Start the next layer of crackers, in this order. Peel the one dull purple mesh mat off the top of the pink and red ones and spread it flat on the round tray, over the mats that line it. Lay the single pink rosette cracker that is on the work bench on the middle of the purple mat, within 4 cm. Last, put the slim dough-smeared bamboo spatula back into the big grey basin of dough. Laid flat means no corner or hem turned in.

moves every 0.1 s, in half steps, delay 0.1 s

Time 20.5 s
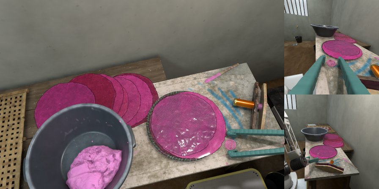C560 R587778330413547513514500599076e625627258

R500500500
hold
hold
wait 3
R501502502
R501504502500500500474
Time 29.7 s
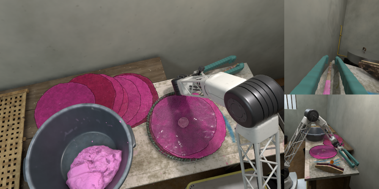C560 R619773452584524549550500414040e571651325

hold
R501502502
R501506502
R501510504
R501510504
R501510504
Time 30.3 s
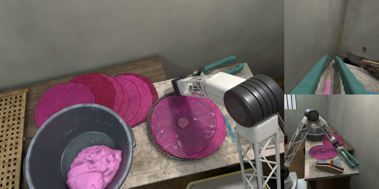C560 R619775452584524549550500414040e571652326

R501510504
R501510502
R500510500
R500510500
R500510500
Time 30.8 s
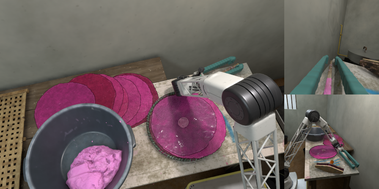C560 R619777453584524549550500414040e570653328

R500500500
hold
hold
hold
hold
hold
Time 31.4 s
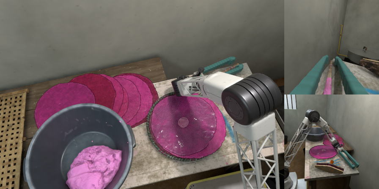C560 R619777453584524549550500414040e570653328

R500502500
R500504500500500500460
hold
hold
hold
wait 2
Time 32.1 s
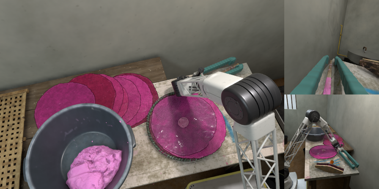C560 R620777452584524549550499414033e570654329

hold
hold
R500504504
R499504503501500502500
hold
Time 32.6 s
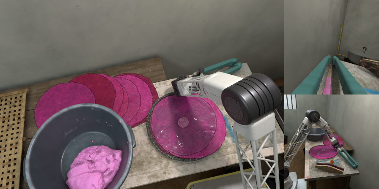C560 R619777452584524549550499414011e570653329

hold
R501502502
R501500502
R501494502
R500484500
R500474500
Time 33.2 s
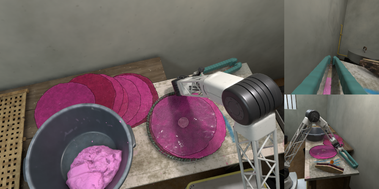C560 R619777453584524549550500414010e570653328

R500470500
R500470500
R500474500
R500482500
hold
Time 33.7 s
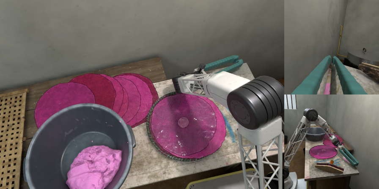C560 R619770453584525549550500414005e572650324

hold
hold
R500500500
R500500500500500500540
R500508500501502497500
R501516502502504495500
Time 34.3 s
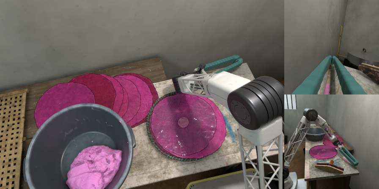C560 R619769453584524549550500414000e572650324

R501520502502504495500
R503516501503504497500
R500510500503502497500
hold
hold
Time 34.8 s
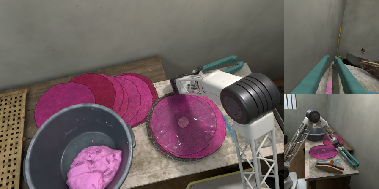C560 R619773453586520547548500412036e568655330

hold
hold
R502502499
R502506499
R502510499
R502512499
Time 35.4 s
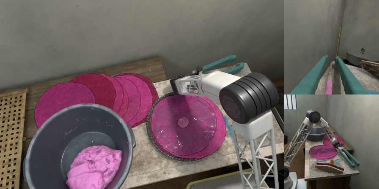C560 R620774453586520547548500412040e568655330

R502512499
R500512500
R500510500
R500510500
R500508500
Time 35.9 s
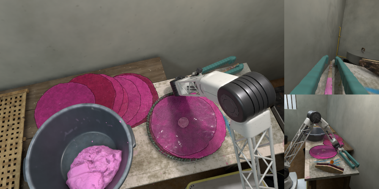C560 R620777453586520547548500412040e567656332

R500510500
R500500500
hold
hold
hold
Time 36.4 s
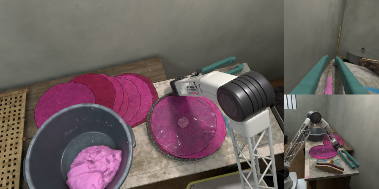C560 R620777453586520547548500412040e567656332

hold
hold
R500502500
R500504500500500500460
hold
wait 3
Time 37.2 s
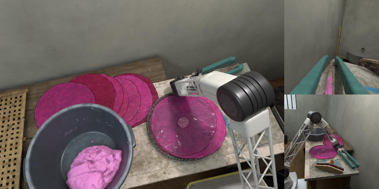C560 R620777452586519547548499412036e567656332

hold
hold
hold
hold
hold
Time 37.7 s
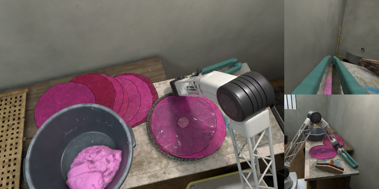C560 R620777452586520547548499412011e567656332

hold
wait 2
R499500503
R499494503
R500484500
R502474499
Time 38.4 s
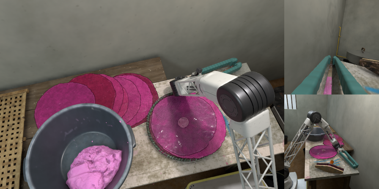C560 R620777453586520547548500412011e567656332

R500470500
R500470500
R500476500
R500482500
hold
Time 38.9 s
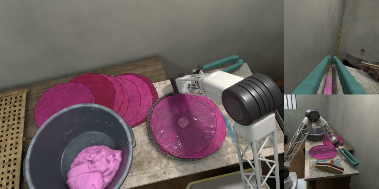C560 R620769453586520547548500412011e570653327

hold
R502500499
hold
hold
R492484495501498502500
R478466487501494504500
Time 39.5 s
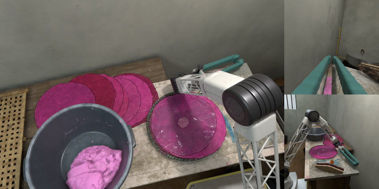C560 R620769453586520547548500412011e570653327

R457444476501486508500
R438430466501478513500
R416428455499472513500
R405436448496470512500
R395446444496468512500
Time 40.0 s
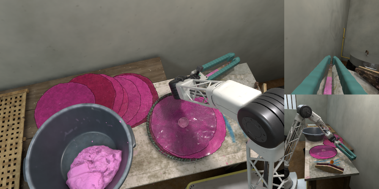C560 R607755445577524559560504420010e576641304

R387452440495466510500
R381460436493462509500
R379466435491460510500
R377468436491458510500
R375468436491458510500
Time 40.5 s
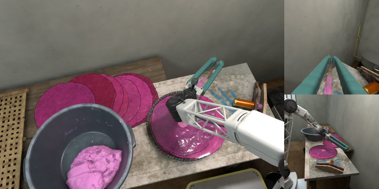C560 R577743429553532579581507442010e590630272

R375468436493456509500
R375468436493456509500
R375468436492454507500
R375468436492454507500
R374468435494454507500
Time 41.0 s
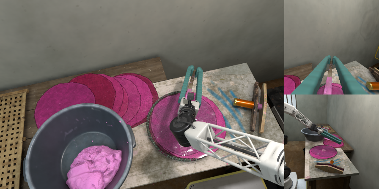C560 R544734412520538590596510475010e609626249

R374468435495454504500
R374470435497454503500
R374470435496454501500
R374472433496454501500
R373474431496454501500
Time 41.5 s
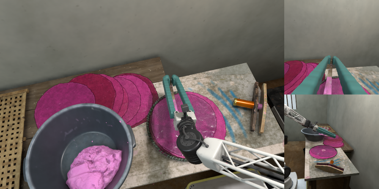C560 R512726395485541590599511511010e626627238

R374478428497456499500
R376480427499456498500
R375486426499456498500
R378490422501456497500
R378494420500456496500
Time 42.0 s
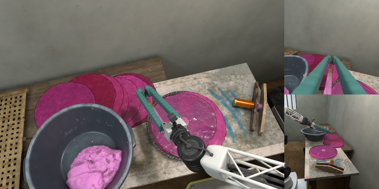C560 R477720374453542577587508548010e631627236

R377496419500456496500
R377498419500456496500
R381500417501458497500
R381498417501458497500
R381498419501460497500
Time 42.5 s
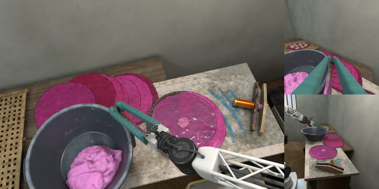C560 R445720352431544558566503575010e625627240

R379500420503460497500
R379496418504460499500
R379500420502462499500
R382500421502462499500
R383520425501462497500
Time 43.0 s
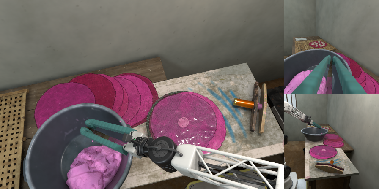C560 R418721333419545538542498591010e613626246

R386540430500464496500
R395568444500468494500
R411594457498470490500
R430614473496476489500
R446630488493484488500
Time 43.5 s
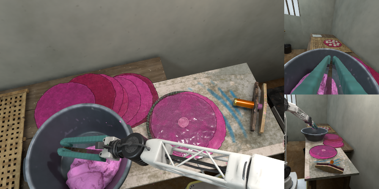C560 R389738315415551513512496599010e583630258

R461626498493492488500
R470614501493498488500
R481586501496500491500
R487560501497500493500
R494530500
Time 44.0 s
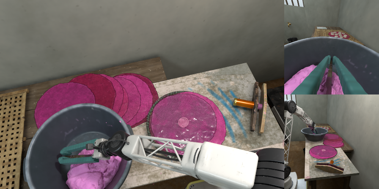C560 R380765314419559506507500600010e566634266

R498514501
hold
hold
hold
R502508499
R502516499
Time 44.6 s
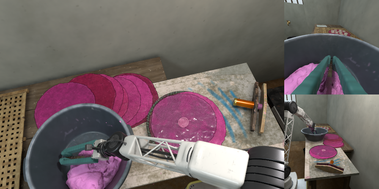C560 R379769314421561505507500600010e563635267

R501522497
R501520497500500500529
hold
hold
hold
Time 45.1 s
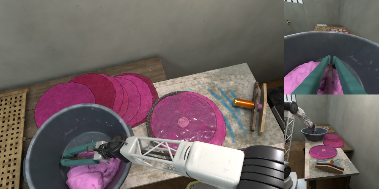C560 R380773314420560505507500600010e561636268

hold
hold
hold
hold
hold
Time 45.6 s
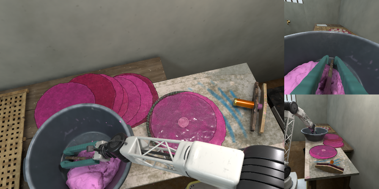C560 R380773314421561505507501600039e561636268

R501500497502500499500
R501498497
R503484497501500502500
R506466498501500504540
R510440498503502507540
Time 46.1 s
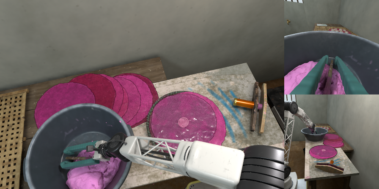C560 R380772314420560505506500600040e563635267

R515420499505502509500
R521406498506502510500
R525402499504500511500
R534402500504500511500
R539402500504502511500
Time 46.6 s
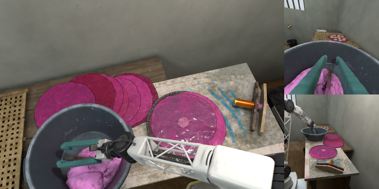C560 R384752313416554508507497600058e576631262

R542402497504502511500
R544408498504502509500
R544414498504502509500
R538422498504502509500
R527442498503502507500
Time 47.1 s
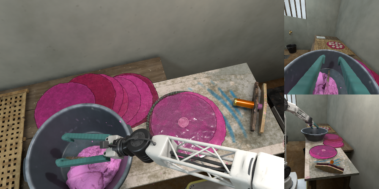C560 R396726313411545511509494599079e599627252

R519462499
R508482499503500501500
hold
R500500500
hold
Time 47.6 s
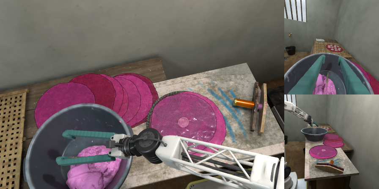C560 R399719312410543512510492599079e603627250

hold
hold
hold
hold
hold
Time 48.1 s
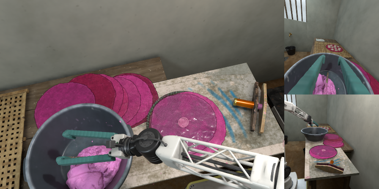C560 R400719312410542512510492599079e603627250

hold
hold
hold
hold
hold
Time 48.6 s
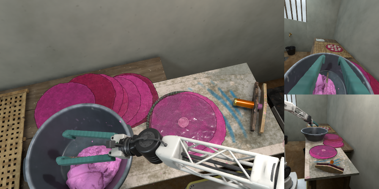C560 R400719312410542512510492599079e603627250

hold
hold
hold
hold
hold
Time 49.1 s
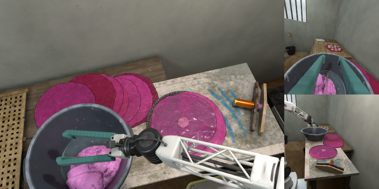C560 R400719312410542512510492599079e603627250

done
